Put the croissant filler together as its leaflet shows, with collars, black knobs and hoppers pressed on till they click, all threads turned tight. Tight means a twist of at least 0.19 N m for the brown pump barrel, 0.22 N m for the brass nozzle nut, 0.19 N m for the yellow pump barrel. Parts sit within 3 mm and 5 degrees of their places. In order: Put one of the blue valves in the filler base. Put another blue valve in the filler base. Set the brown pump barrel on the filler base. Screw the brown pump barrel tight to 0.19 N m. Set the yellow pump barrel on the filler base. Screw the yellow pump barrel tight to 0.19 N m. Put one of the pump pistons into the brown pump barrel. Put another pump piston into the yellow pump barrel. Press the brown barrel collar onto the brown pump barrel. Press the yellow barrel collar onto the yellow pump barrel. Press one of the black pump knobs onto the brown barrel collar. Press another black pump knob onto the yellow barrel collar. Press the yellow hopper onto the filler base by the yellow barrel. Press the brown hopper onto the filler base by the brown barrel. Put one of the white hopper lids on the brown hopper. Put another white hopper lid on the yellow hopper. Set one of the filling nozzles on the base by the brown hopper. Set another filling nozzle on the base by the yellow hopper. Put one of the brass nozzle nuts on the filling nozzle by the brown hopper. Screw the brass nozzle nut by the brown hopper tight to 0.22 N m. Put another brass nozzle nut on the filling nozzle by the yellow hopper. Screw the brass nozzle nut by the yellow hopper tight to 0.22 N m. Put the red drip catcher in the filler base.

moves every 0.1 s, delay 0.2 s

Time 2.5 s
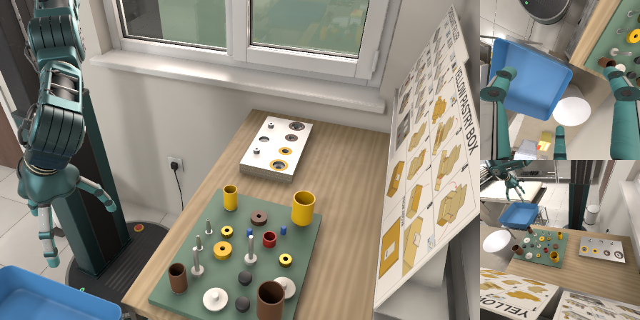C538 R419633370500600500590500456148t500416653i573542653m427542653e415564424

hold
B505500500
B517500500
B533500500
B546500499
B555500499
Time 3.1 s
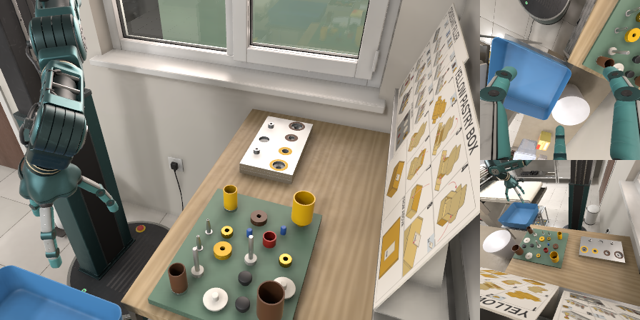C538 R423632368501600500590499456148t500416653i573542653m427542653e420564421

B557500499
B553500500
B542500500
B527500500
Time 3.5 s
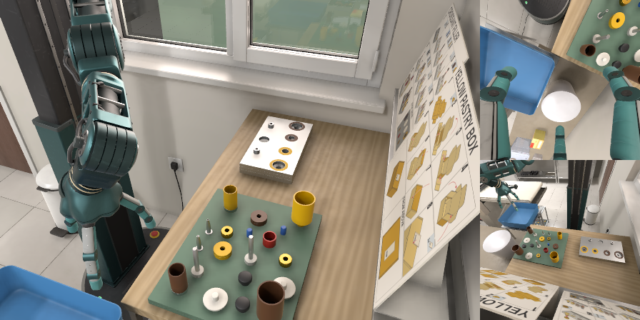C538 R446634356499600501590501456148t500416653i573542653m427542653e441564411

B511500500
hold
hold
hold
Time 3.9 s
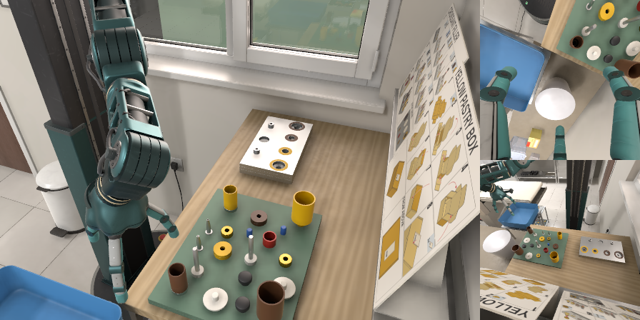C538 R452633354500600500590501456148t500416653i573542653m427542653e447564408

hold
hold
hold
hold
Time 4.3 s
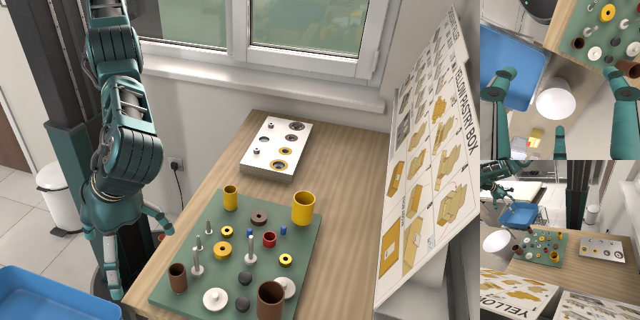C538 R451633354500600500590500456148t500416653i573542653m427542653e447564408

hold
R498499499500497500500t500503500i497498500m503498500
R499500497500493500500t500509500i493496500m507496500e500509504
R501501496500487500500t500512500i490494500m510494500
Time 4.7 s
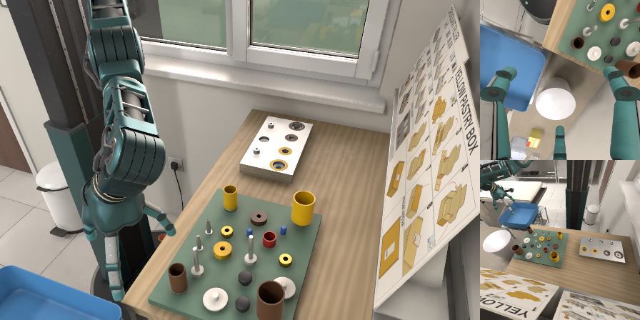C538 R451633354500600500590500456148t500416653i573542653m427542653e447564408

R501502496500483500500t500510500i490495500m510495500
R502501496500481500500t500508500i491495500m509495500
R502501497499480500500t500505500i491495500m509495500
R504501499499480500500t500505500i491495500m509495500
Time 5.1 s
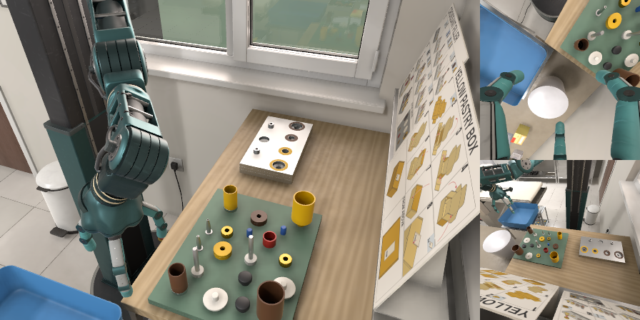C538 R451633352500600500597500475126t500429653i562536653m438536653e447571410

R506501500500481500500t500506500i491495500m509495500
R508501500500481500500t500507500i491495500m509495500
R509502501500480500500t500508500i490494500m510494500
R511502502500480500500t500508500i490494500m510494500
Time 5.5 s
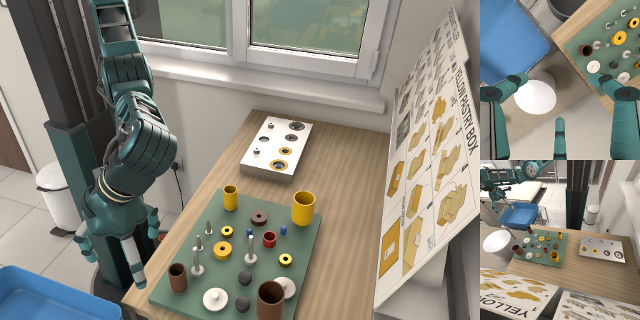C538 R453634351500600500600500507102t500437653i550529653m450529653e448581414

R512502503500481500500t500508500i490494500m510494500
R512502504499481500500t500508500i490494500m510494500
R514502505499480500500t500508500i489494500m511494500
R516502506500480500500t500509500i489494500m511494500
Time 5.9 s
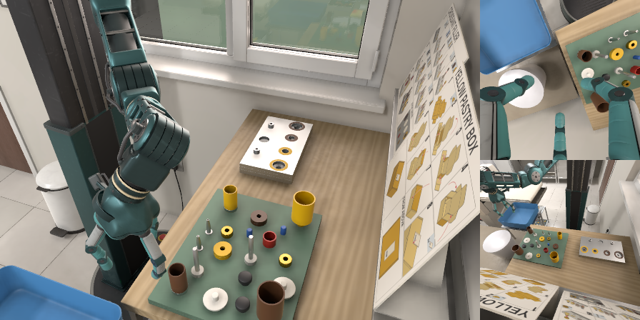C538 R458635352500600500594500534078t500447653i538522653m462522653e450588419

R517502507500481500500t500512500i489494500m511494500
R518503509500481500500t500512500i489493500m511493500
R519502510500480500500t500513500i490494500m510494500
R519502511500480500500t500513499i494497499m506497499
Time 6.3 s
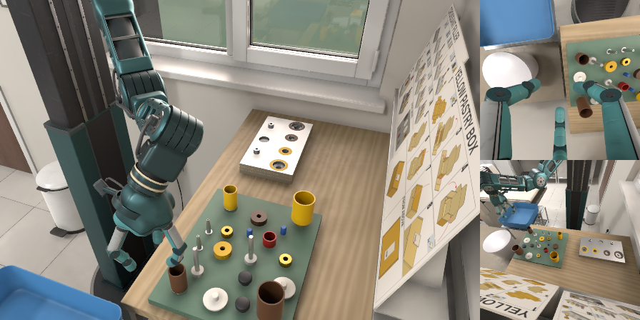C538 R465635355500600500580500560050t500460653i526515653m474515653e452594424

R520503512500481500500t500513499i496498499m504498499
R521503513500481499500t500504499i497499499m503499499
R523503514500480499500t500511496i483490492m517490492
R524502515500480500500t500501500i499499500m501499500
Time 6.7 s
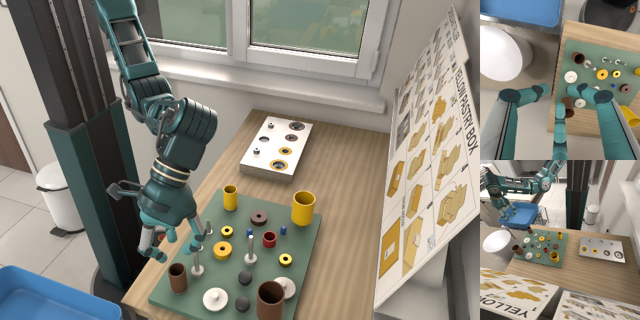C538 R474637360500600500560500580031t500474652i519511652m481511652e454599429

R524503517500481500500t500502501
R524503518500481500500t500500503
R525503519500481500500t500503499i497498499m503498499
R526503521500480500500t500520490i475486484m525486484
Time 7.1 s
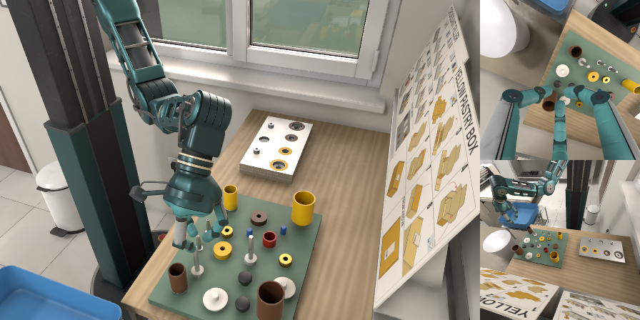C538 R482638366500600500539500592024t500476652i516509651m484509651e455602433

R526503522500480499500t500501500i502501501m498501501
R526503523500480499500
R527503524500481500500
R527503526500481500500
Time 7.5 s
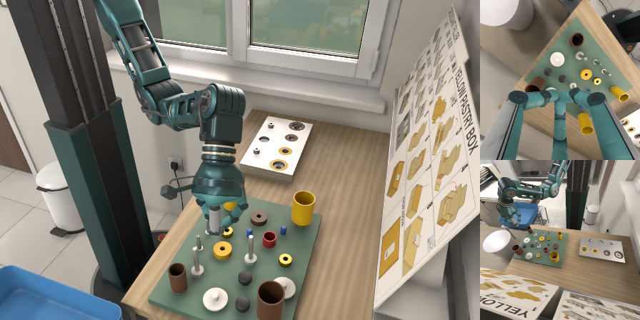C538 R493639374500600499510500599006t500486649i509505648m491505648e458606440

R527503527500481500500
R527503528501481500500
R528503529501480500500
R528503531500480499500
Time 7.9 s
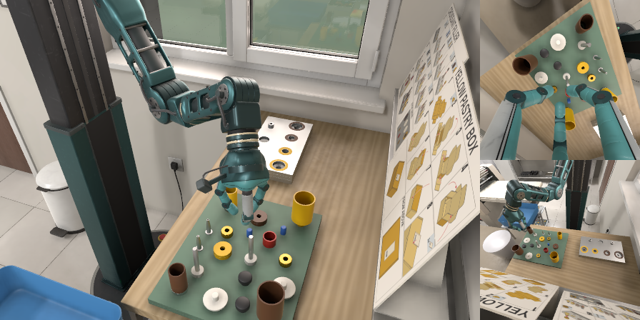C538 R506640387500600500479500598026t500479652i518511653m482511653e461610447

R527504532500481499500
R527504534500481500500
R528503534500480500500
R527503535501480500500
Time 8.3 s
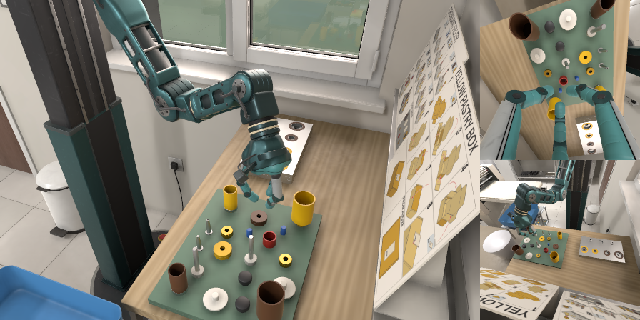C538 R516642398500600500456500590026t500479652i518511653m482511653e462612452

R525503534501482500500
R519503527500486500500
R512502517500491499500
R505501508
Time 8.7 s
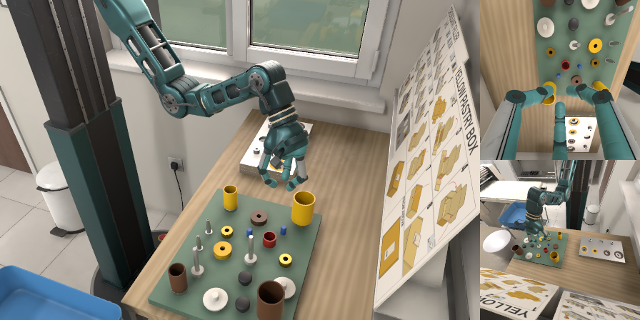C538 R528643413499600500431500573026t500479652i518511653m482511653e466613459

hold
R500500500500500500500
hold
R501501500
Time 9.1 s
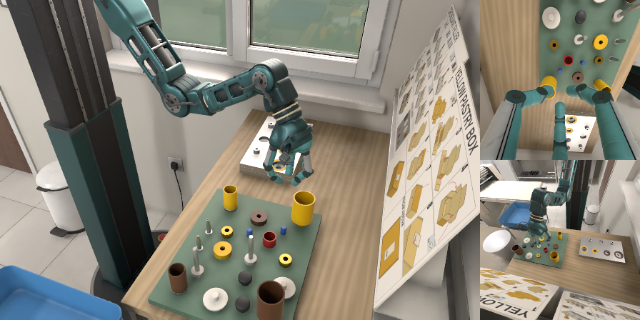C538 R530643416500600500429500570026t500479652i518511653m482511653e466613460

R501511501
R500524502500499500500
R500539503
R501548503
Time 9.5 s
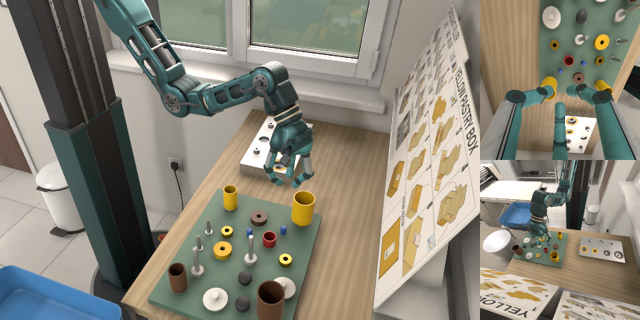C538 R530646416500600500429500570026t500479652i518511653m482511653e466613460

R501553504500499500500
R501555505
R501553504
R500548504
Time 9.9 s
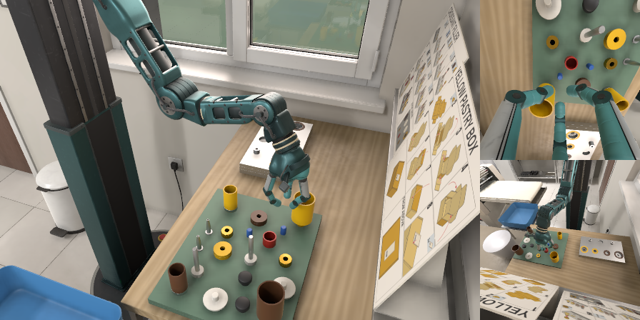C538 R530669417499600500428500569026t500479652i518511653m482511653e461617463

R500535502500499500500
R500523501
R500511500
hold
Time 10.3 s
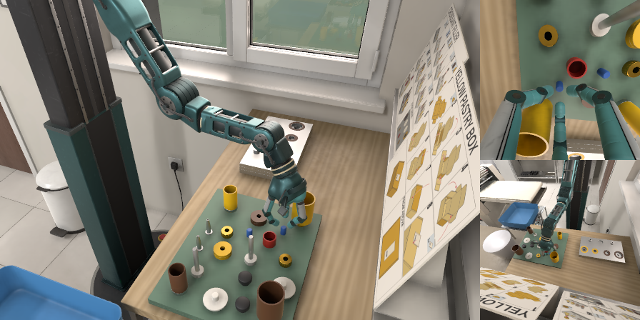C538 R531685419499600500427499568026t500479652i518511653m482511653e462617463

hold
hold
R501503501
R501506501500500499500
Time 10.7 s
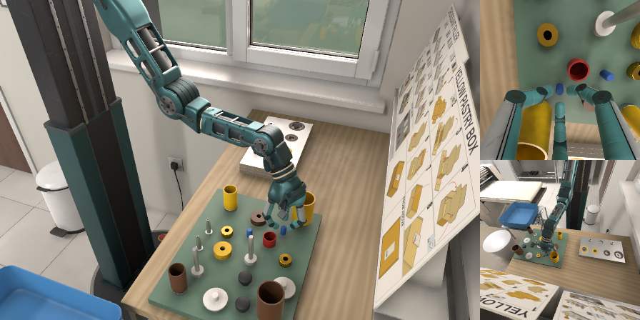C538 R530686419500600500427500568026t500479652i518511653m482511653e462617464

R501509501
R500510500
R500509500
R500506500
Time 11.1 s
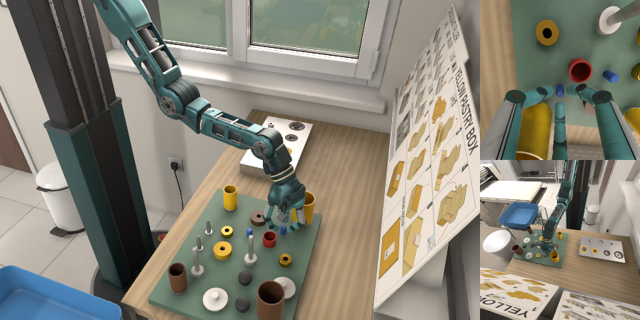C538 R531689419500600500427500568026t500479652i518511653m482511653e462617463

hold
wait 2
Rt500505500i495497500m505497500
hold
Rt500505500
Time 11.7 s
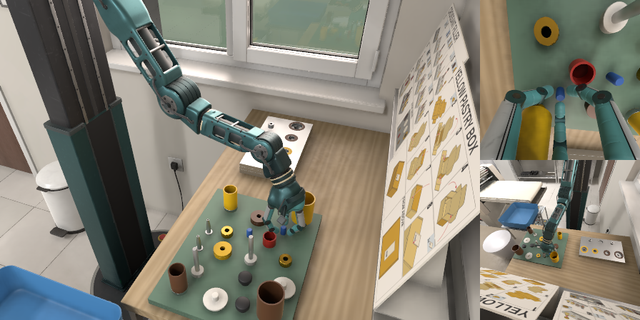C538 R531691419500600500427500568026t500479652i518511653m482511653e462616463

Rt500505500i495497500m505497500
Rt500505500i495497500m505497500
Rt500501500i497498500m503499500
Rt500504498i493496496m507496496
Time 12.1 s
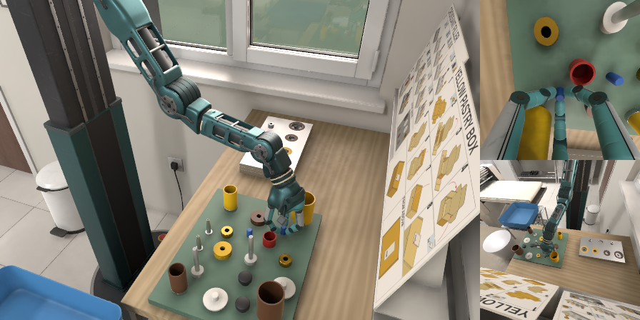C538 R531691419500600500427500568014t500485653i513508653m487508653e462616463

R500500500t500509495i487493492m513493492
R500494500t500514492i483490488m517490488
R500485500t500513493i484491489m516491489
R500472500m515491490
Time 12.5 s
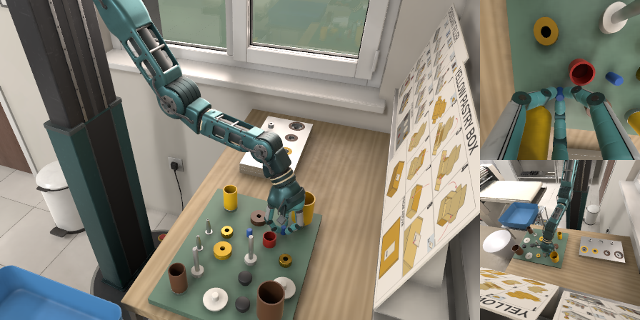C538 R531691419500600500427500568011t500486653i512507653m488507653e462616463

R500462502t500512494
R500455509i485491491
R500454519
R499463534
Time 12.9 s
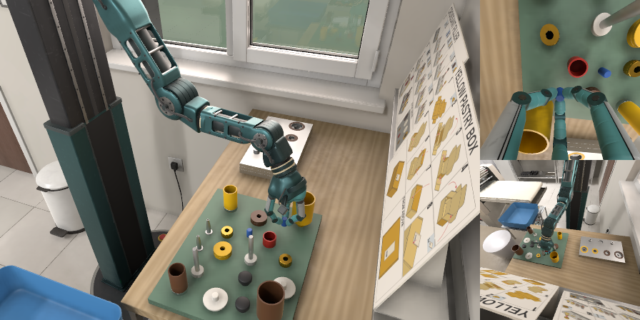C538 R531678419501600500427501568010t500486652i512507652m488507652e460618465

R499474546
R499483553
R499487554
R499489555
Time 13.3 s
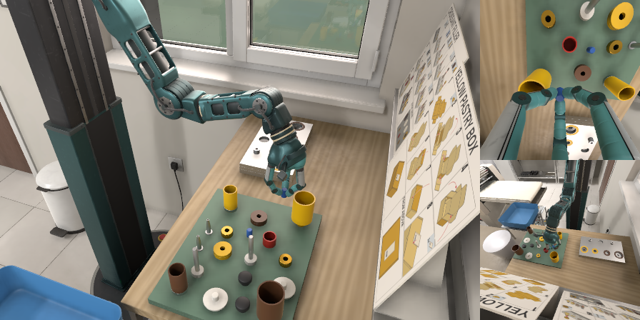C538 R530665432501600500427501568010t500486652i512507652m488507652e458621471

R500489555
R501489555
R503489554
R505489554
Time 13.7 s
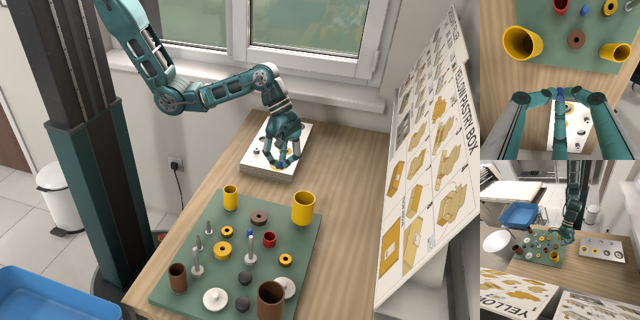C538 R530659457501600500427501568010t500486652i512507652m488507652e456623482

R507488554
R509488554
R511489553
R513489553
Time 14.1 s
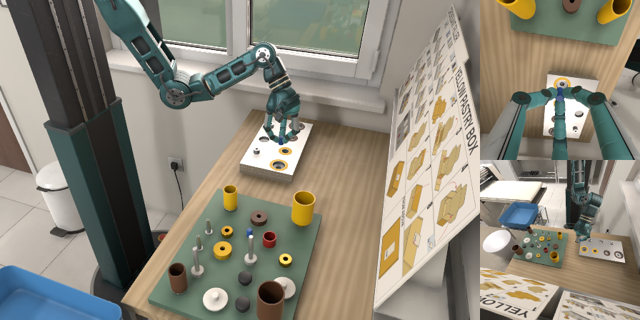C538 R533654480501600500427501568010t500486652i512507652m488507652e460622490

R514488552
R515488552
R517489552
R519489551
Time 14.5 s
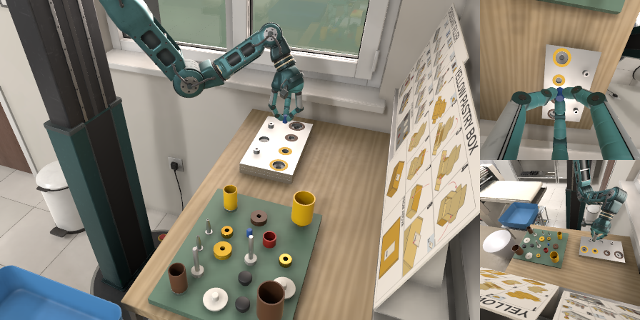C538 R538649502500600500427501568010t500486652i512507652m488507652e468616500

R520489550500499500500
R520489550
R520489551
R519491548501500500500
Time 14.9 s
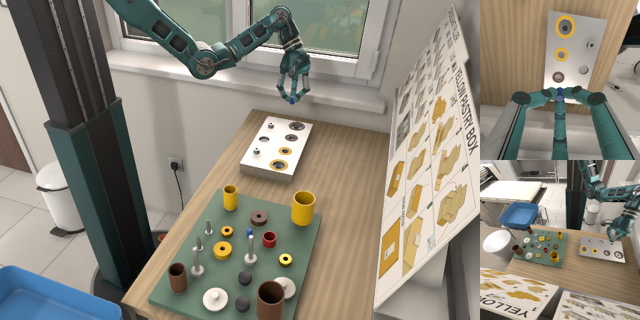C538 R546645523500600499427500568010t500486652i512507652m488507652e477605512

R517494543
R511502530
R506507517
R502507506
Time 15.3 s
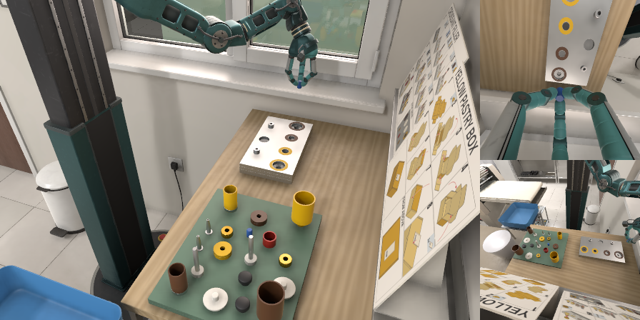C538 R554642541500600500426500568010t500486652i512507652m488507652e483593521

hold
hold
hold
R500501500
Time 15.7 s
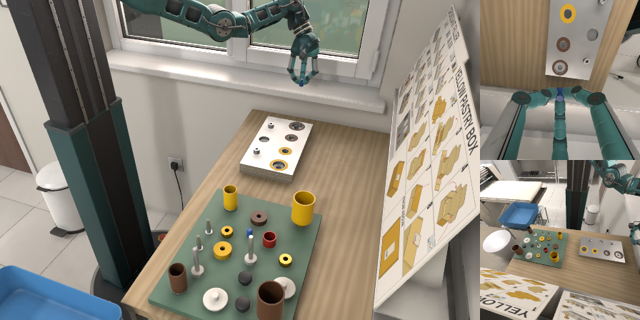C538 R555644545500600500426500568010t500486652i512507652m488507652e485589524

R500504500e499504500
R500509500e499510500
R500515499e499517500
R500521499i486490491m514490491e500521500
